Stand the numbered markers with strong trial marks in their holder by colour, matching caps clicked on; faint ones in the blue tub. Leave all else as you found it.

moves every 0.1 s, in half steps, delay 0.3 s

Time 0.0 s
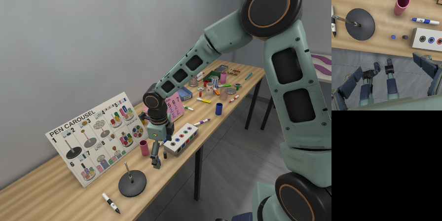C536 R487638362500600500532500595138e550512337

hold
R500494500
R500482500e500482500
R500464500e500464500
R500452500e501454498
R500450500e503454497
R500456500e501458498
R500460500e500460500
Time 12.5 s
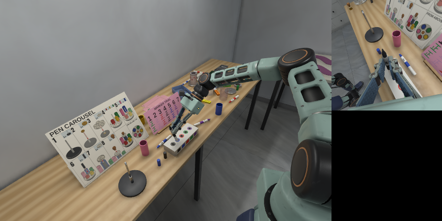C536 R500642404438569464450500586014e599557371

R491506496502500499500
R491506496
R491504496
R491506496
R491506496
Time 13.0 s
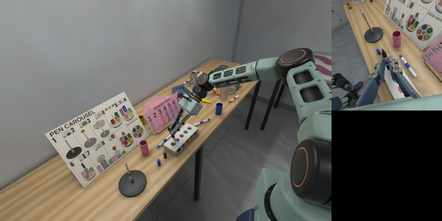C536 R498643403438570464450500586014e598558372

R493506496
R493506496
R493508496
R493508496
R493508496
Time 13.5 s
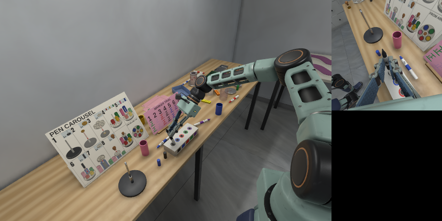C536 R496645401438570464450500586014e597558372

R496506499499500502500
R503506503498500506500
R507504504496500509500
R509504504493500511500
R509504504493500511500
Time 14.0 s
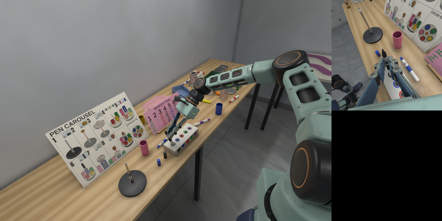C536 R494647401438569464450499586014e596559373

R509504504496500509500
R507504504496500509500
R507504506496500509500
R509506506496500509500
R509504504494500509500
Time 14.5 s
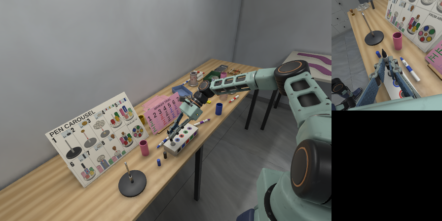C536 R497648402432561461450499586014e599567372

R509506504496500507500
R507508504496500507500
R507510506497500505500
R505510503497500505500
R505510503497500505500
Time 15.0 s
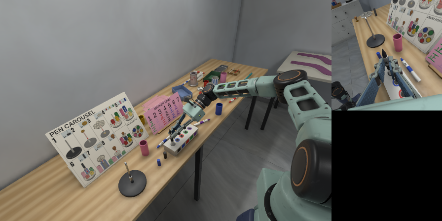C536 R499649403427553458449499586014e601574371

R503510503
R503512503499500504500
R502510501
R502510501499502502500
R502512501
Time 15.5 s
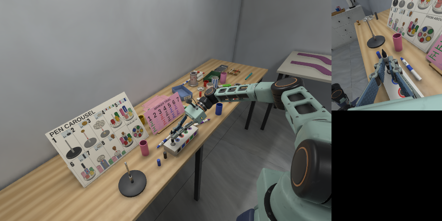C536 R500652404424548456449499586014e600580371

R502512501
R500508500
R500504500500498500500
hold
hold
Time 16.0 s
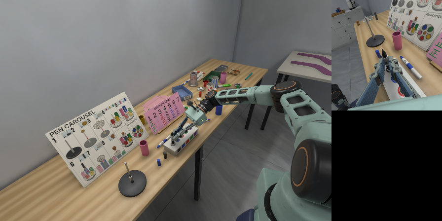C536 R500655404423546456450499587014e600583370

R500500500
hold
hold
hold
R500500500500500500510
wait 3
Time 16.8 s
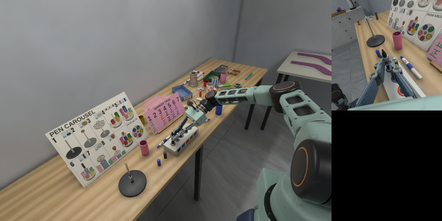C536 R500655404423546455449499586014e599584371

R501498502
R514490510
R527478517
R532460521506500493500
R523446523512498487500
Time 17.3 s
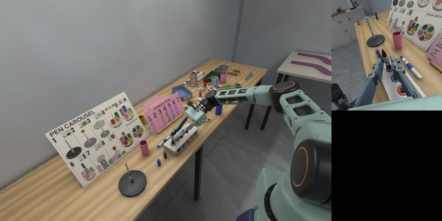C536 R501655405423546455449499586024e599584371

R506440516518496480500
R489442510523494475500
R478446505525494474500
R472450505523494475500
R463458507523494475500
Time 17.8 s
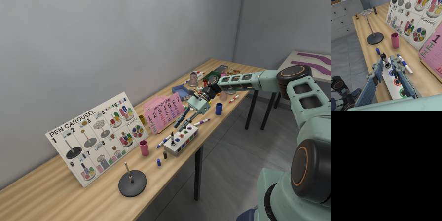C536 R506642410430559460448496585024e602570371

R454466509524492473500
R449482507522492473500
R444496508522492473500
R448514509522492473500
R455530507522492473500
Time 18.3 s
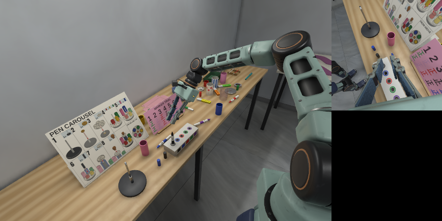C536 R496631411450582472440491580024e591545372

R469546507522492473500e424490499
R482554506522492473500
R493560502522492473500
R497558503520492470500
R499558502518490470500
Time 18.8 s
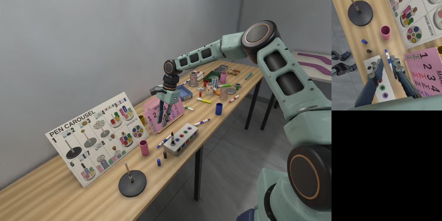C536 R484638413475596486432493573024e567537372

R499556502517492473500
R500544500513494481500
R500528500509496490500
R502514501
R502506501501500498500
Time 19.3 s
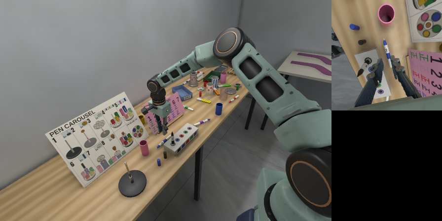C536 R484654413501600502426499567024e547538370

hold
hold
R498514499
R496530501
R493548502
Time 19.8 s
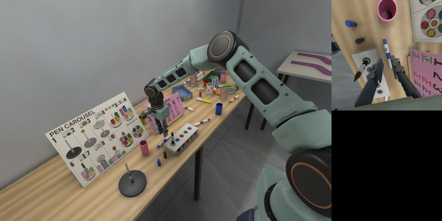C536 R484657413504600504425500566024e543540369

R493558504499502502500
R496554501e494542509
R498542501e498532506
R500528500
R499518502
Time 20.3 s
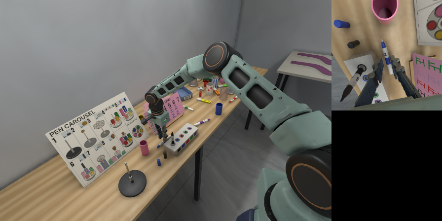C536 R482668414504600503426500567024e540547371

R500508500
hold
hold
hold
R500500500500500500477
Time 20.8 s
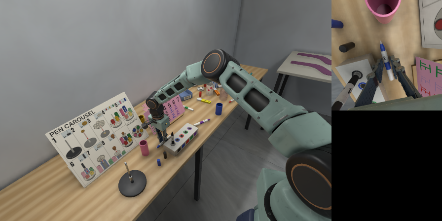C536 R482674414503600504426500567024e540553372

hold
hold
hold
hold
hold
R500496500
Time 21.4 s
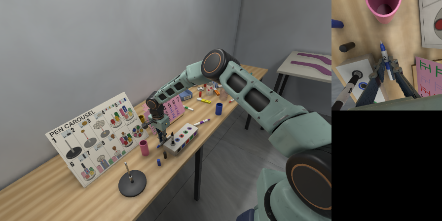C536 R482674414503600504426500567014e540552372

R500476500
R500452500500502500500
R499424498502514499500
R496402493502526499500
R495392488502534499500
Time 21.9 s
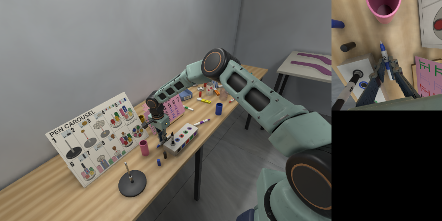C536 R482672414503600504426500567014e540551371

R493394486502538499500e504434476
R488402476502538499500
R483408462502538499500
R473422443503538497500
R467438427503538497500
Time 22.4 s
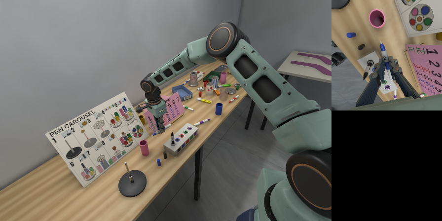C536 R481646412505600506444498583014e542532366

R460460415504538499500
R456474406504538499500
R455486404504538499500e464472457
R456494406504538499500e463480461
R455498404506538502500e459484458
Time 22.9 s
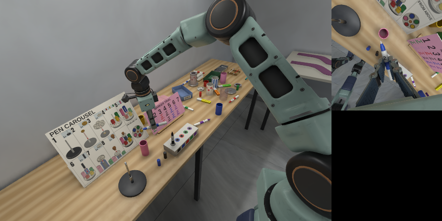C536 R474627395508599507476495597014e537516354

R455500404506538500500
R455500404504538499500
R454500405506538502500
R455500404506538502500
R455500402506538502500
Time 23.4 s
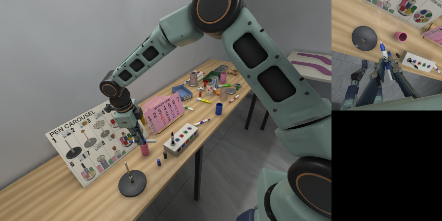C536 R462626369512599509512490599014e526510342

R455500404506538500500e456504455
R455500404508538500500e456508455
R456502408508536502500
R460500415506534502500
R471500437504526501500
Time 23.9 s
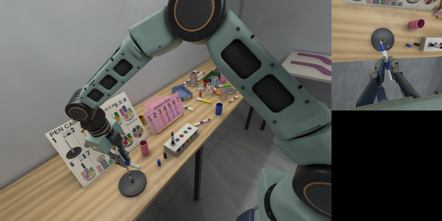C536 R450625343515598510545484588014e513509329

R481500460503516503500
R492500481501508502500
hold
hold
hold
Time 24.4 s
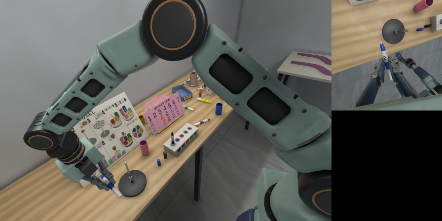C536 R441626323517598511567480572014e504512318

hold
B500498499
B501495496
B502491494
B503487491
B503483489
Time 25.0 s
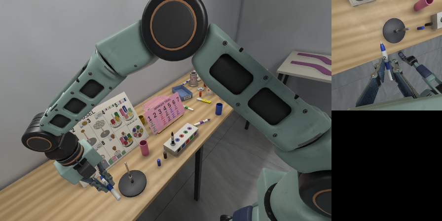C536 R441626323517598511568480571014e504511318

B503479487
B504476485
B505473482
B505471480
R498500500500500498500 B505468479
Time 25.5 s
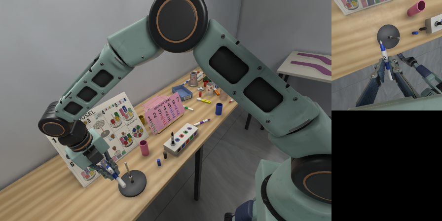C536 R444626335517598511570480569014e507511328

B505467478
R500500500 B506464477
B506463476
B506462475
B506462475
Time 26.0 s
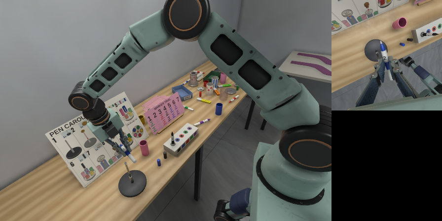C536 R451626361519598509575480563014e513512349

B507461474
B507461474
B506462475
B506463476
B506464476
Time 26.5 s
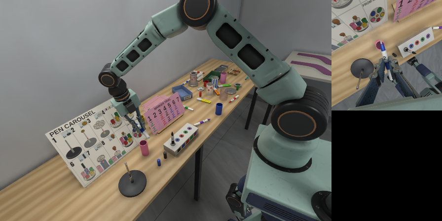C536 R463626393520598507580480556014e524512375

B505467478
B505469479
B505471481
B505473482
B504476484
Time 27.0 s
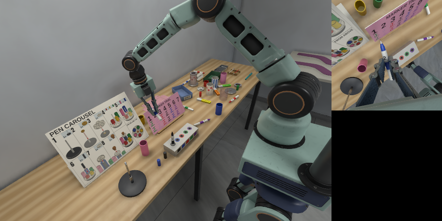C536 R477626423520598505585480548014e536512400

B503479486
B503482489
B503486491
B502490493
B501495496
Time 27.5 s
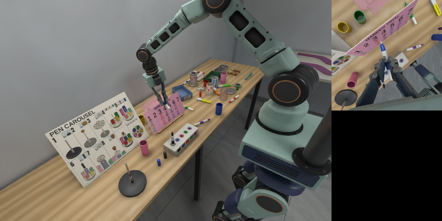C536 R489626443520598504588480543014e546512416

hold
B501498500
B502494500
B504490500
B506487500
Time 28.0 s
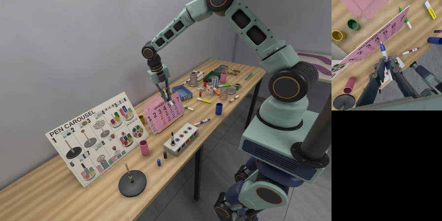C536 R493626449520598504589480541014e550512421

B508483500
B510479500
B511476500
B512474500
B513471500
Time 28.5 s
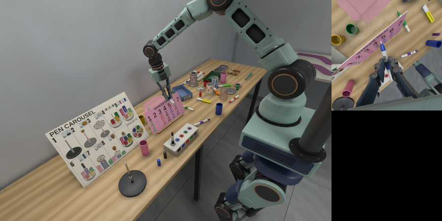C536 R495626455521598504589480541014e551512427

B514469500
B516466500
B517464500
B517463500
B517463500
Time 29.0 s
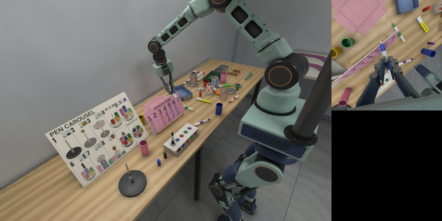C536 R499626470521598504589480541014e556512442

B518462500
B518461500
B518461500
B517462500
B517462500
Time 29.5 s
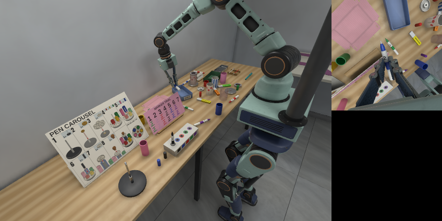C536 R505626492521598504589480541014e562512463

B517463500
B516465500
B515467500
B514470500
B513472500
